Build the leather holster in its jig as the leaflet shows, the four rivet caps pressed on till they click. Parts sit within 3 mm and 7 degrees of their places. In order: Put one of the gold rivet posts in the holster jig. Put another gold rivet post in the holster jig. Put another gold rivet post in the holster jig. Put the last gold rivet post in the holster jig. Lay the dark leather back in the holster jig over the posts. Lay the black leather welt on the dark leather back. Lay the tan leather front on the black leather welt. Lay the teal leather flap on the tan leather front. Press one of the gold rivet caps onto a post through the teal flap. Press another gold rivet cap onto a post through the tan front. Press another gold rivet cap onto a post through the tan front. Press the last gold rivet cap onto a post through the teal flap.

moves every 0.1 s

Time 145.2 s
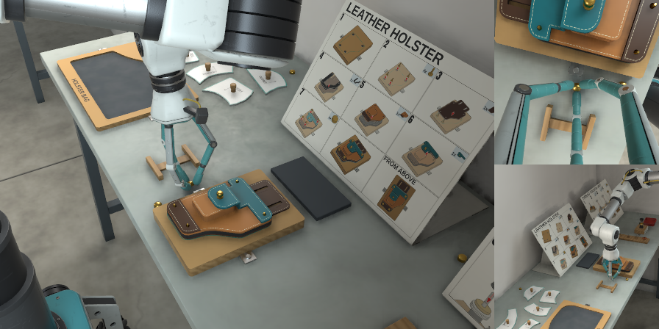C540 R473672442511599489403508476011t500488700i511506700m490506699e501559381

hold
hold
Rt500503499i496499499m502498499
Rt500501500i499500500m501499500
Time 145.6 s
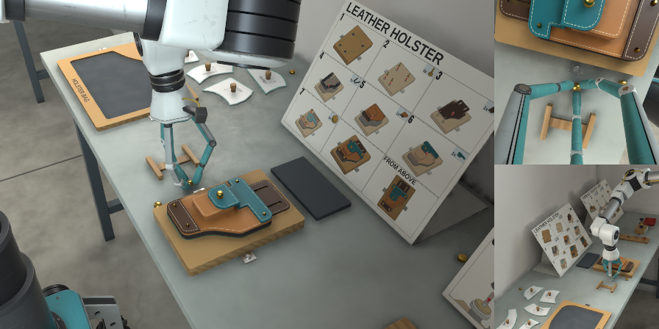C540 R473672443511599489403508477011t500488700i511506700m490506699e501559381

Rt500499500i501500500m499500500
Rt500499500i501501500m499501500
Rt500498500i501501500m498501500
Rt500498500i502501500m497502501
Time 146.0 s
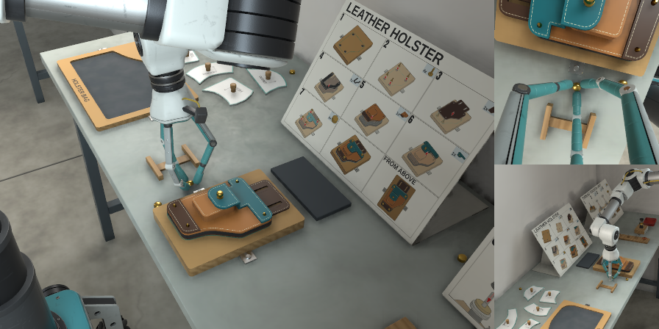C540 R473672443511599489403508476014t500485700i513507700m490506699e501559381

Rt500497500i503502500m495503501
hold
Rm494503501
Rm494503501
R498498501
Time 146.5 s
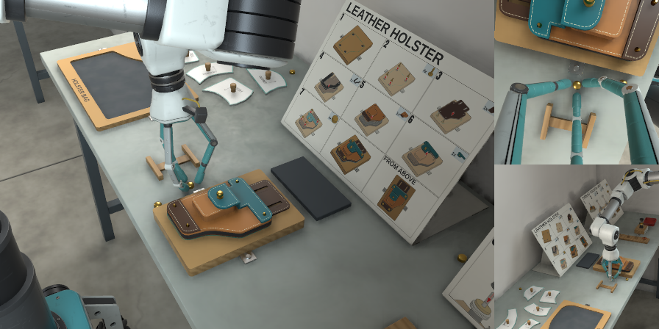C540 R473672443511599489403508477020t500483700i515508700m488507698e501559381

R498494501m495503501
R496488500500501500500
R491484493501504501500m499500501
R484483484502508501500m502499500e505491482
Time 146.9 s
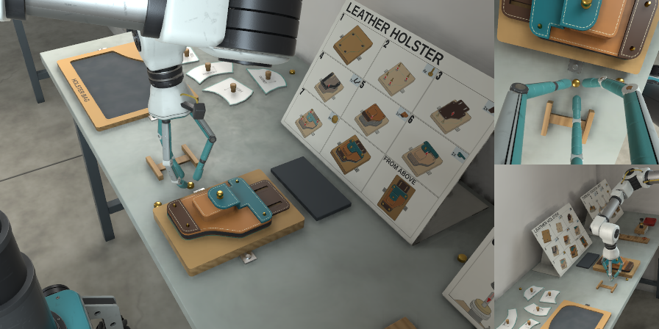C540 R472669443510599489403508478023t500483700i515508700m483510700e501558380

R476485473504511501500i499500500e505493473
R471487467504513501500e504497469
R473490469504512502500e503499469
R478493475503510502500
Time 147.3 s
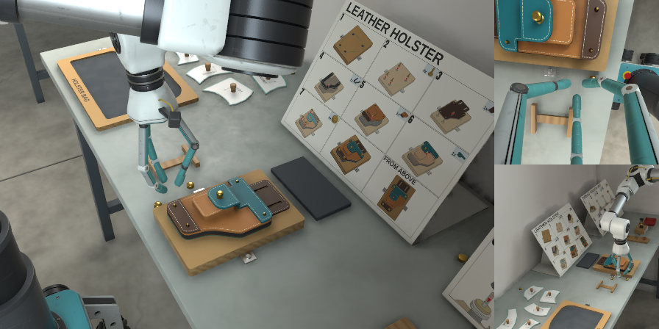C540 R463665433508599493401507492022t500483700i515508700m485509699e503556371

R485496484
R490497490500504501500
R494498495
R497499498500501500500
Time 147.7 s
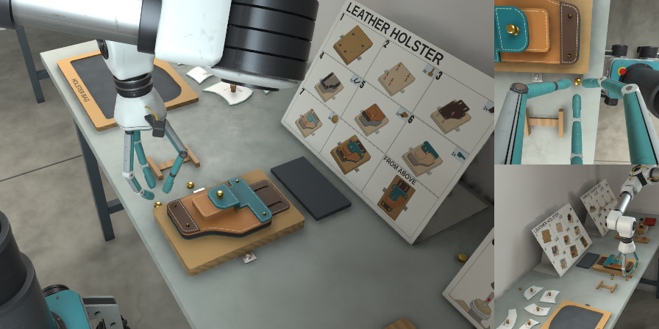C540 R460664428506600494400506498022t500483700i514508700m485509699e503557367

R498499500
hold
hold
R498506501
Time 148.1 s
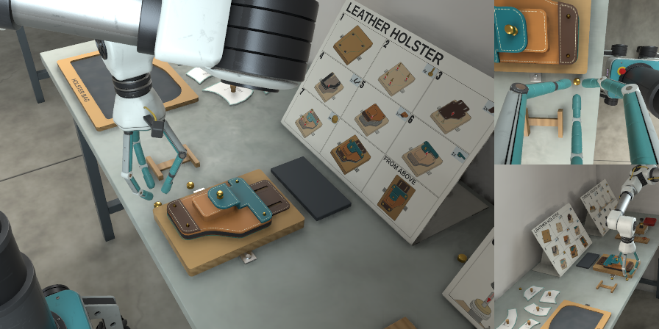C540 R459664428506600494400506498022t500483700i514508700m485509699e503557367

R498512500
R498519500
R499520499
R499517499
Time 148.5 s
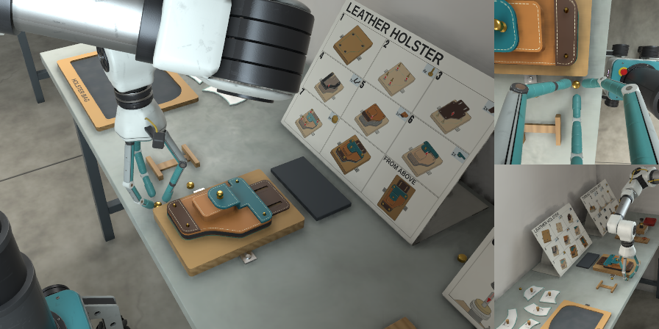C540 R459670428506600494400506498021t500483700i514508700m485509699e502560367

R500511499
R499505500
hold
hold
Rt500506500i495497500m503498501
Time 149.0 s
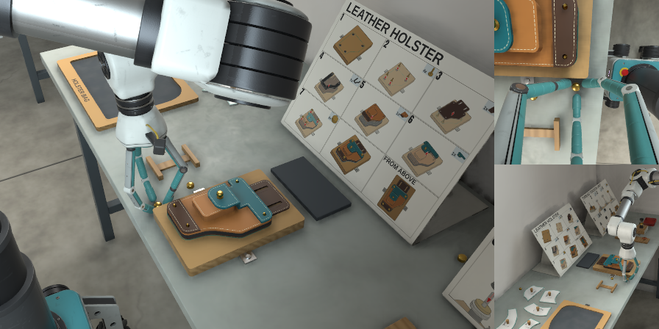C540 R459672428506600494400506498021t500483700i514508700m486509699e501562367

hold
Rt500505500m503498501
R500500500499500500500t500502499i498499499m501499500
Rt500504499i496497498m503498499
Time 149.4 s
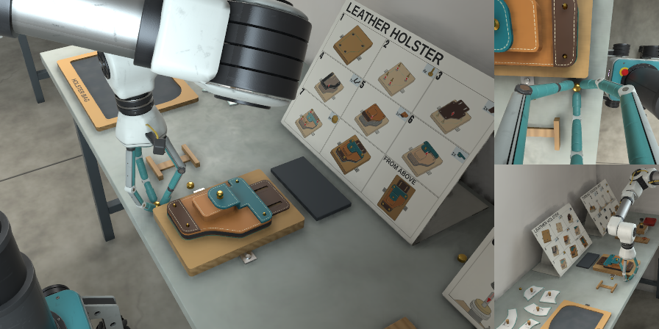C540 R459672428506600494400506498013t500488700i511506700m488507700e501562367

hold
R498500501i496496499
R496500503t500503499m503498499
R494500505
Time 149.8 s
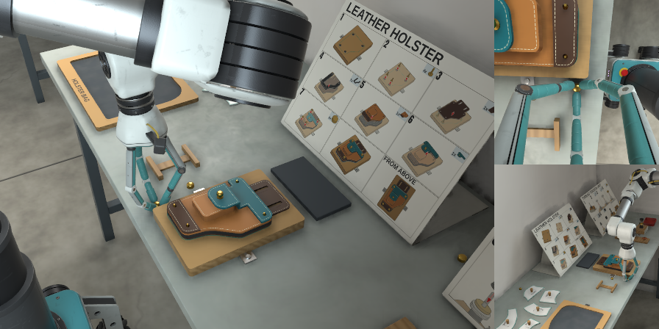C540 R459672428506600493400506498011t500489700i510506700m489506699e501562368

R493500507i496497498m502499499
R493500506
hold
hold
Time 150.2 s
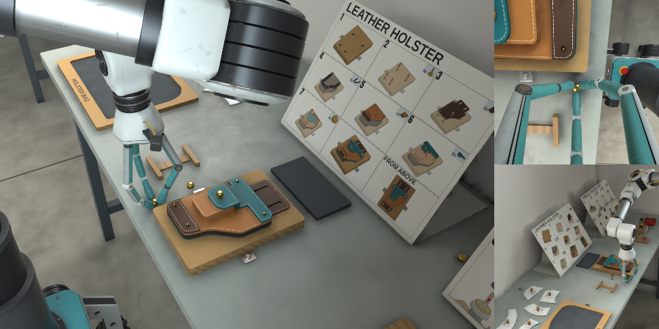C540 R457672430506600493400506498010t500489700i510505699m489506699e501563370

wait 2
Rt500502500i498499500m501500500
Rt500501500i500500501m501500500
Rt500499500i501500500m499500500
Rt500498500i501501500m498501500
Rt500498500i502501499m497501500
Rt500497500i503501500m497502500
Rt500497499i503501499m496503500
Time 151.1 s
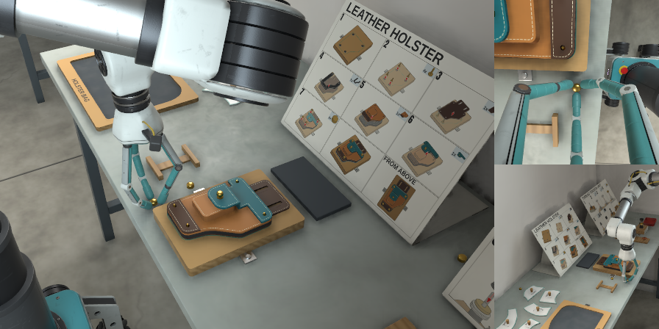C540 R457673430506600493400506498016t500486700i513507699m488507698e501563370

Ri502501500m495503501
Rt500499500
Rm496502501
R499497501
R499494501
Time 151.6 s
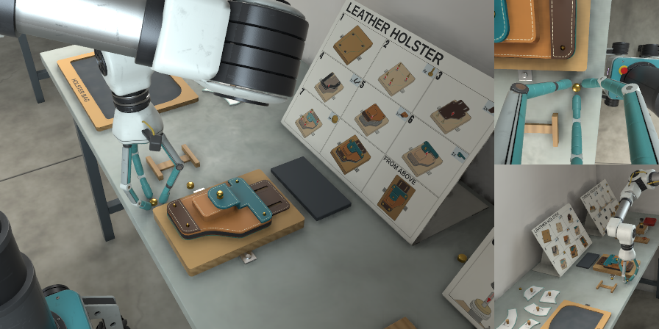C540 R457672430506600493400505498022t500484700i514508699m483510699e501563370

R499487501e503490497
R499480500t500499500m502499500e504485497
R499477500m503498500
R499480500
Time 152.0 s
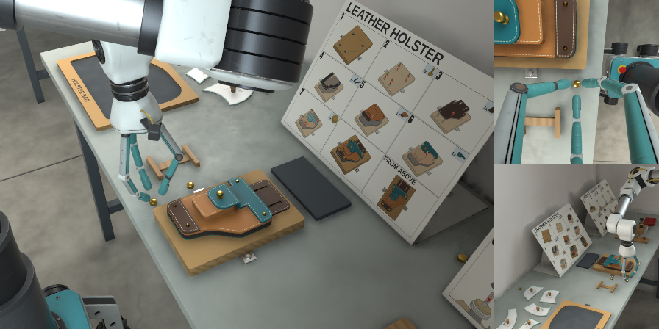C540 R457666430506600494400506498022t500483700i514508699m485509699e502559370

R499486500
R499492501
hold
hold
hold
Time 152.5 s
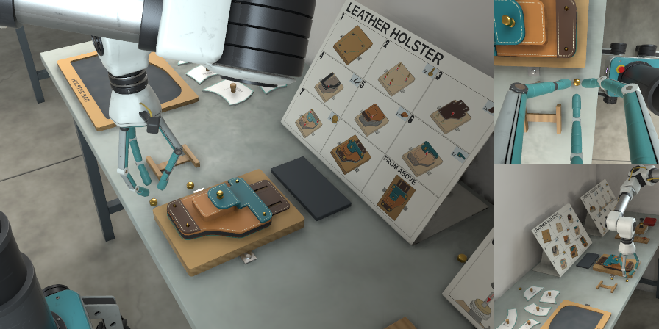C540 R457664430506600493400506498021t500483700i514508699m485508699e502557370

Ri501501500
Rt500489503i510506503m490506503
Rt500463506i532519506m468519506
Rt500444503i553531503m446531503
Rt500442497i556532497m444532497
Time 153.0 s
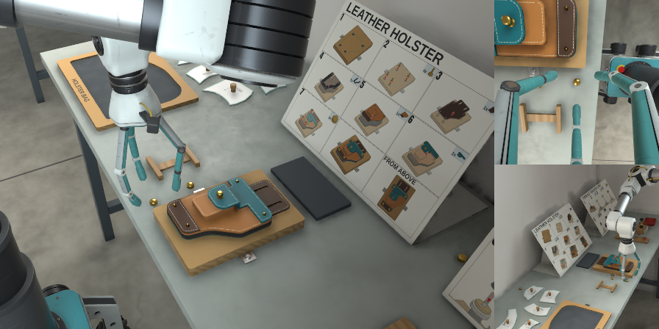C540 R457664430506600493400505498095t500445706i546527706m454527706e502557370

Rt500458494i537522494m463521494
Ri517510495
hold
hold
